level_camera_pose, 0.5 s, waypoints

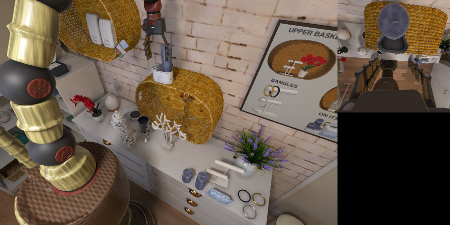R -57 385 808, 5 100 -2, 93 -5 -37, 88. Base. Camera 1113, 0 70 71, 100 0 0
R486596452505600498593495463088 B500500500

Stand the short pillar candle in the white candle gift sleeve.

R497637427503600497598497483088
